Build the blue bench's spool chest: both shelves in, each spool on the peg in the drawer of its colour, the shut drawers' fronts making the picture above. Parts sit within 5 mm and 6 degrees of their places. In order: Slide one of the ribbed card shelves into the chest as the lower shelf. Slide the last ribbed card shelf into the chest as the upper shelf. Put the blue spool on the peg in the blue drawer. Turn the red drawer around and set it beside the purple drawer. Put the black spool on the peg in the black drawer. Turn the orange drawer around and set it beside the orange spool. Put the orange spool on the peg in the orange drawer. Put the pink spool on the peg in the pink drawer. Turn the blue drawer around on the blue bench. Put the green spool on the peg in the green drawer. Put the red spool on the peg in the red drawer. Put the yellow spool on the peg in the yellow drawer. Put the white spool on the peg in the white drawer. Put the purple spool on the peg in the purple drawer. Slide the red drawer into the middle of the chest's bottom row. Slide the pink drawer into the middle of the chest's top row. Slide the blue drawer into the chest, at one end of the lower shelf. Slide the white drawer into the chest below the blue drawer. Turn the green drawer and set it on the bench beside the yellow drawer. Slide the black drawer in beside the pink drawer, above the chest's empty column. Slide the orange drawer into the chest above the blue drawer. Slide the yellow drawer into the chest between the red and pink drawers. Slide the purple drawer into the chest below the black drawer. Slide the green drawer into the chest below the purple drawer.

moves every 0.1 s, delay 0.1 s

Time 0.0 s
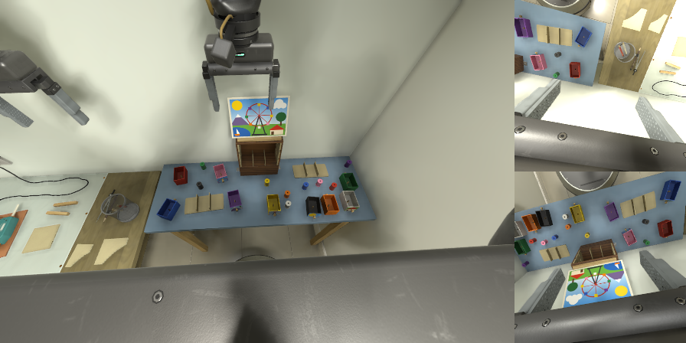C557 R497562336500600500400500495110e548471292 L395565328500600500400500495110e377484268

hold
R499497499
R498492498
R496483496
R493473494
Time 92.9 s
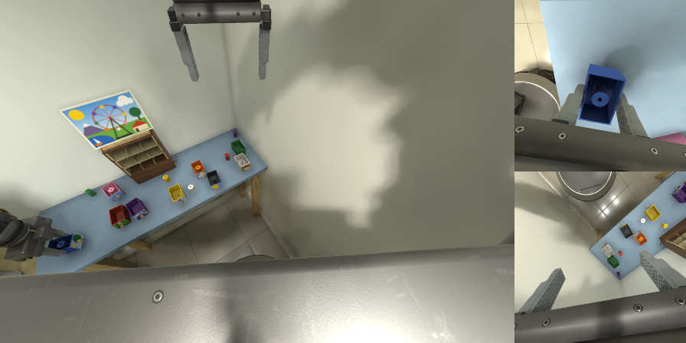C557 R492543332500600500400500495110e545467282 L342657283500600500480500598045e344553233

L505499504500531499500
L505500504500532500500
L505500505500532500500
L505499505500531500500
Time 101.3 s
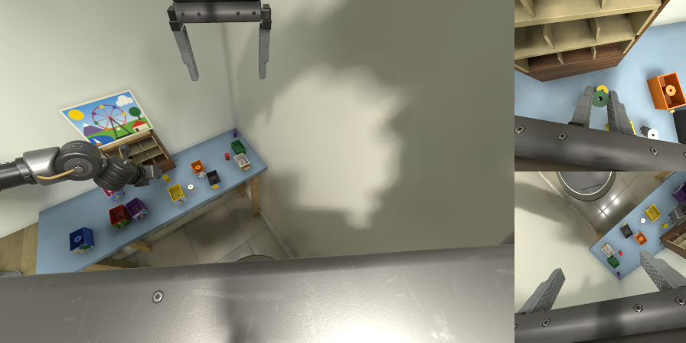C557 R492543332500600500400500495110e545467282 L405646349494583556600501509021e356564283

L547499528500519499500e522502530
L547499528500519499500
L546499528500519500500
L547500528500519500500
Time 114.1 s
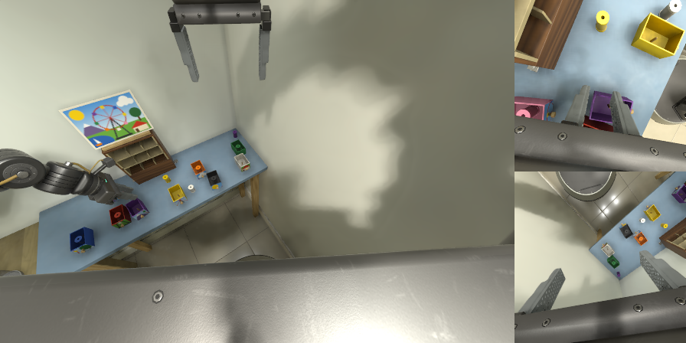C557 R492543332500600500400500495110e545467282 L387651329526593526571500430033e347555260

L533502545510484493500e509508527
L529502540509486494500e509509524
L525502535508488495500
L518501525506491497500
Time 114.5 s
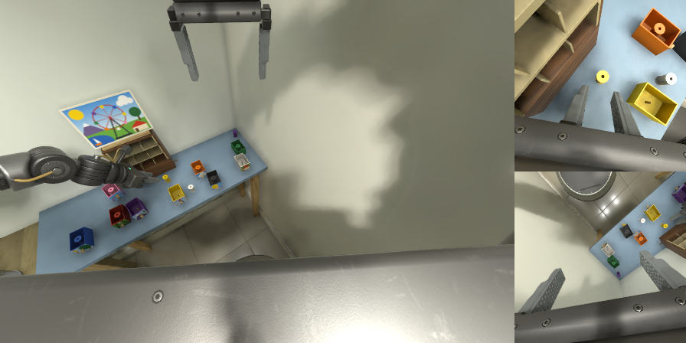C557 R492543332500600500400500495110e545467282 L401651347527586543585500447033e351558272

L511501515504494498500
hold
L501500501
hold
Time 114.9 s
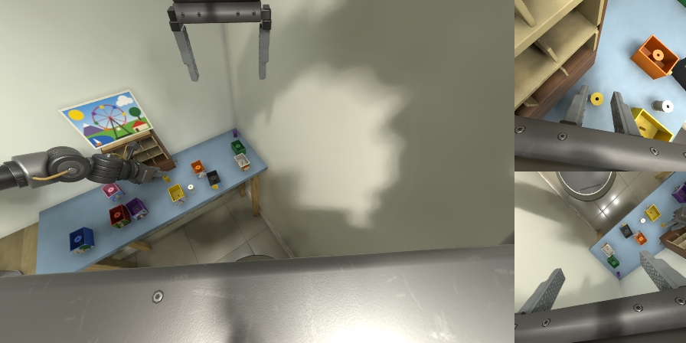C557 R492543332500600500400500495110e545467282 L405652353526583549588500453033e353561277

hold
L500505500
L500512500501500500500
L500518500
L500522500
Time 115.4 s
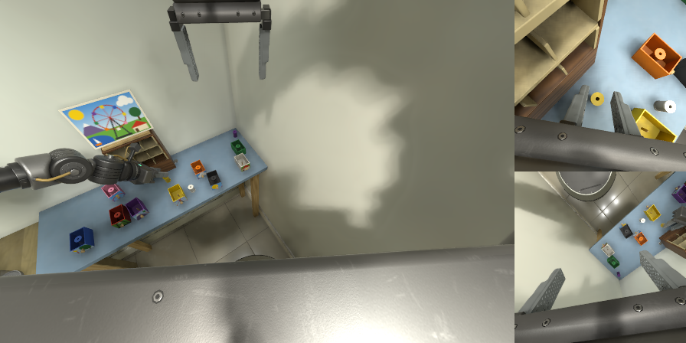C557 R492543332500600500400500495110e545467282 L405654353526583549588500453033e353563277

L500518500
L500512500500500500486
L500506500
hold
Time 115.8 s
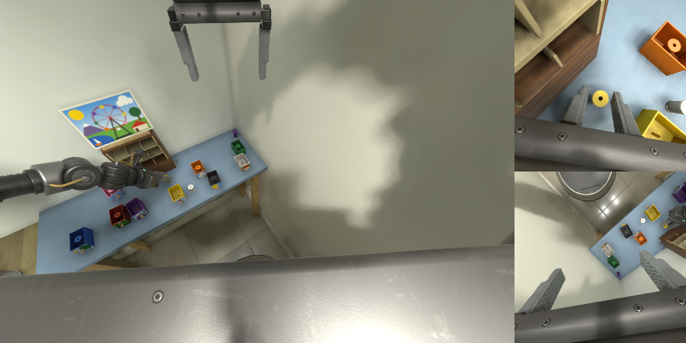C557 R492543332500600500400500495110e546467282 L405662353526583549588500453033e355567279

hold
hold
L501500500
L501500500500500500497
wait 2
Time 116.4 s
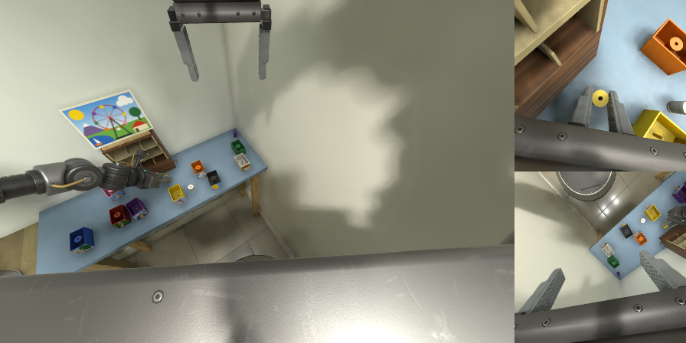C557 R492543332500600500400500495110e545467282 L405662353526583550588500453022e355567279

L500495499
L501490498500501500500
L506482493500505500500
L513477486500511500500
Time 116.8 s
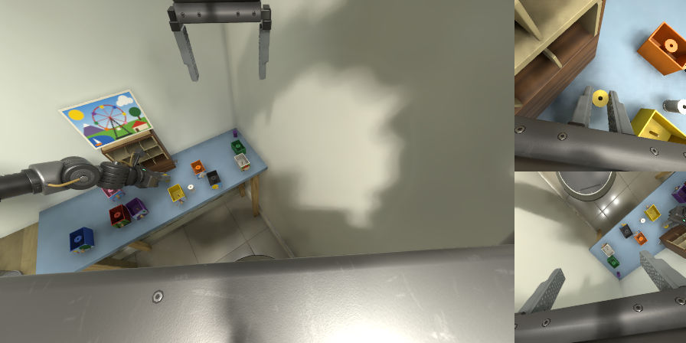C557 R492543332500600500400500495110e546467282 L406659352527583549588500452022e355566278

L522474476500517500500
L528476469500522500500e495485492
L530484468500523500500
L527493469499522500500
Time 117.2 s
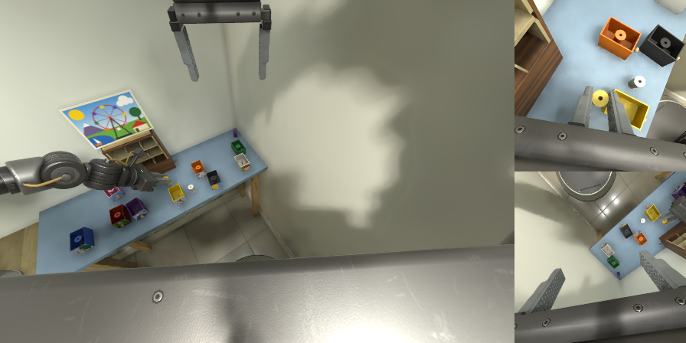C557 R492543332500600500400500495110e545467282 L415649341539583541572500430022e352560274

L520501477499516500500
L513504486500510500500
L506503493500505500500
L502501498
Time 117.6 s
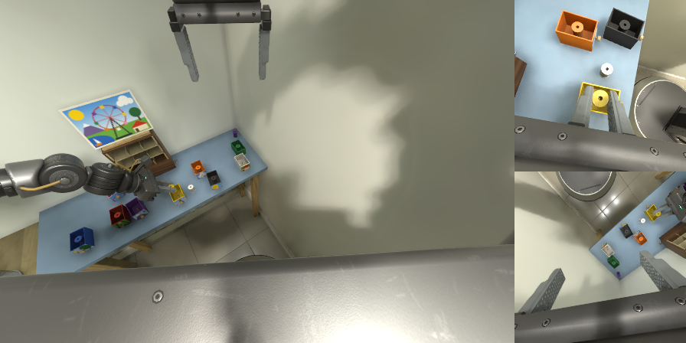C557 R492543332500600500400500495110e545467282 L423650332546583531556500417022e352560274

hold
hold
L500503500
L500508500
L501512501
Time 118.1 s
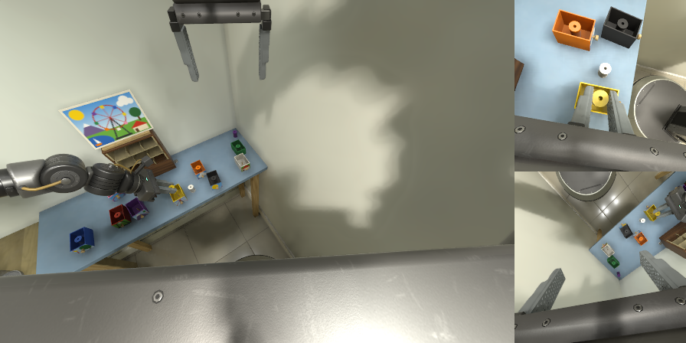C557 R492543332500600500400500495110e545467282 L423651332546583531555500417022e352561274

L501515501
L501515500
L500513499
L500511500
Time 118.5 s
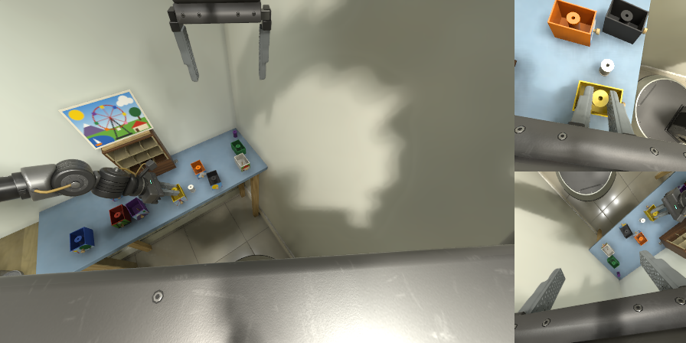C557 R492543332500600500400500495110e545467282 L423656333546583531555500417022e353563276

L500510500
L500508500
L500505500
hold
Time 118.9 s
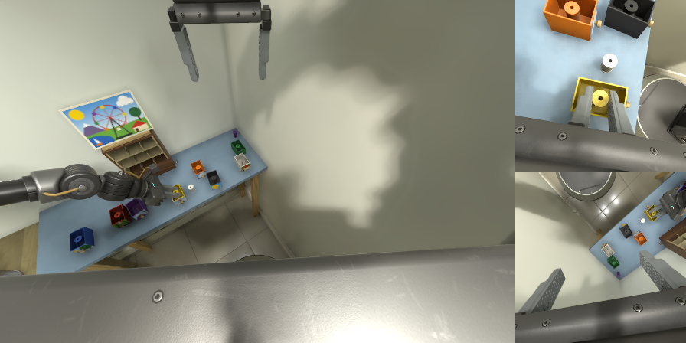C557 R492543332500600500400500495110e545467282 L423661333546583531555500417022e354566277

hold
hold
L500500500500500500506
hold
hold
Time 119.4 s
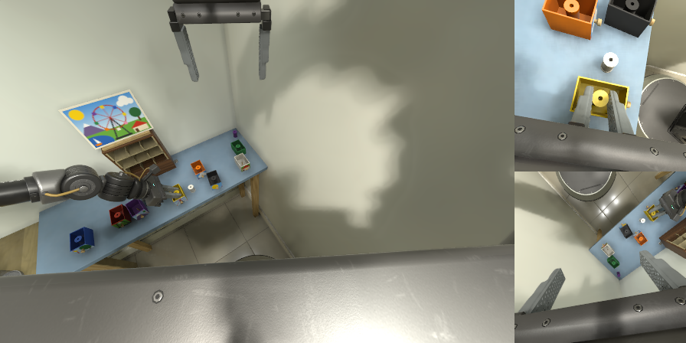C557 R492543332500600500400500495110e545467282 L423661333546583531555500417022e354566277

hold
hold
hold
L500496499
L501490500
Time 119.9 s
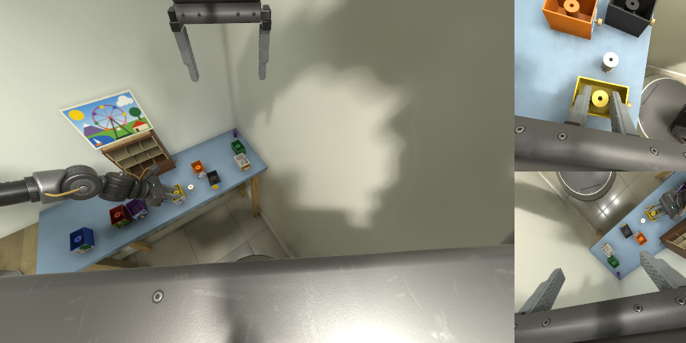C557 R492543332500600500400500495110e545467282 L423661332546583531555500417028e354566277

L501482501499500501500
L503476502498500502503
L510479505495501506500
L516486508492501512504e520485541
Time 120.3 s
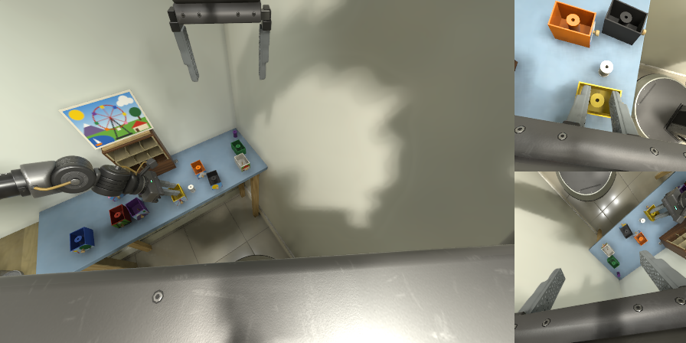C557 R492543332500600500400500495110e546467283 L425652334543586528555499416031e354561280

L522495512489501516500e535482561
L523503515488502518500e547484568
L518505512491501515500e544492553
L513503507494501511500
